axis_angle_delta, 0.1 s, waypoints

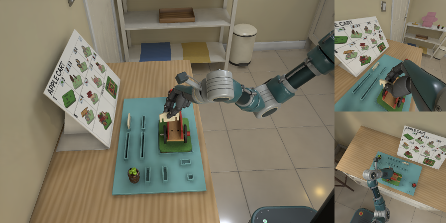R 604 -103 158, 52 12 -85, 21 -98 -1, 1, tips 15 36 124, 23 53 125, 7 51 125, -10 42 56, -22 42 51. Base. Camera 599 548 750, 1 -74 -67, -100 0 -2

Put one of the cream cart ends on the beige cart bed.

position: -0.8 0.8 -0.6; rotation: 0.00 0.03 -1.00 5.5; gripper: 0.1; thumb: -0.1 0.8 -0.2; index: 0.0 -0.2 0.0; middle: 0.0 -0.5 -0.2; ring: 0.0 0.0 0.0; little: 0.0 0.0 0.1
base: 0.1 0.0 0.0
